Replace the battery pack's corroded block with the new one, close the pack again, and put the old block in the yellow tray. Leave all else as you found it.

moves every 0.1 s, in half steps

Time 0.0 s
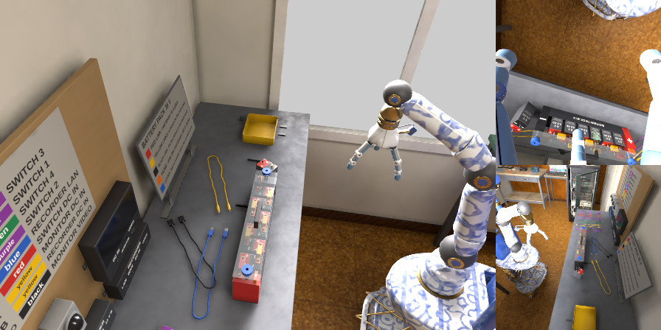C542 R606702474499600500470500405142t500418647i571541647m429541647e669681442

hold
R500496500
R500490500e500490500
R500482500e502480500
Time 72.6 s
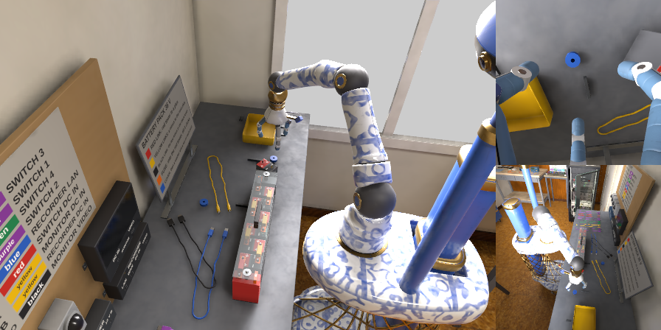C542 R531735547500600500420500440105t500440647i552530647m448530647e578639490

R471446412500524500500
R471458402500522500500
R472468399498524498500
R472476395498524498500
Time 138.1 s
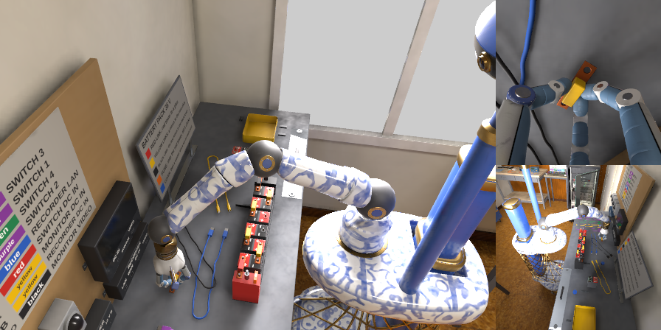C542 R450765405500600500401500517010t500483646i506508643m493508643e516666434

R521452512
R544440526
R560432537
R569432540
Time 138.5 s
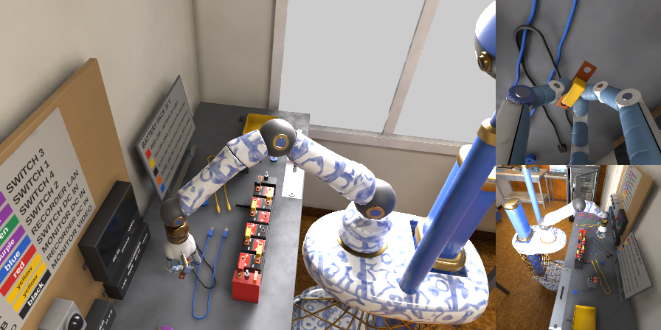C542 R460752411499600500401499517009t500483646i506508643m493508643e524652439

R571434541i495489495m505490495e562424537
R571436541e568430534
R573434543e572432527
R573434541e577436520
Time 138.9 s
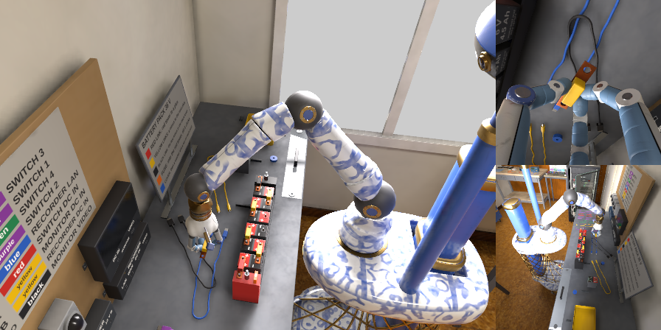C542 R476738420498600500401498516009t500483646i506508643m493507643e539636446

R573440543
R578450546
R584460547
R587474548
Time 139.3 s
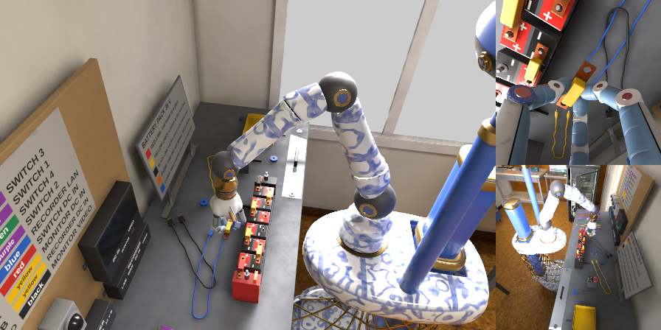C542 R493728429498600500401498516009t500483646i506508643m493507643e558623447

R589486552i496488495m504490496
R591494552
R589502550
R585512549
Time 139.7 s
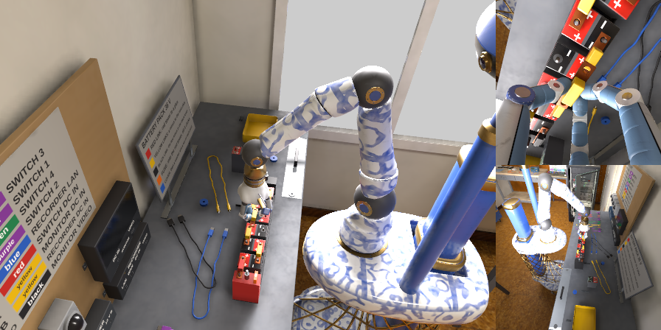C542 R512728441498600500401498516009t500482647i507507643m493507643e575616442

R564522537
R534532518500500498500
R509528504
R500514502
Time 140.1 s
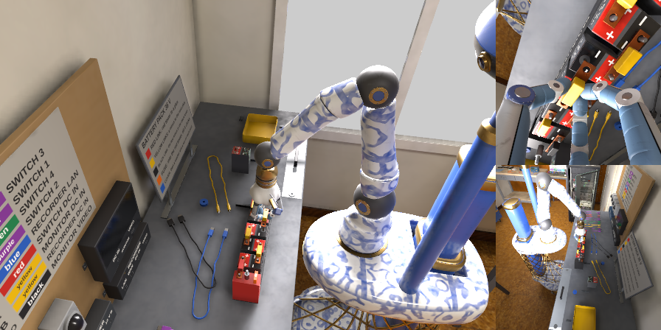C542 R518734444499600500401499516009t500482647i507507643m493507643e578615441

R500502500
Rt500515493i497489496m503490497
hold
R500502500500500498500
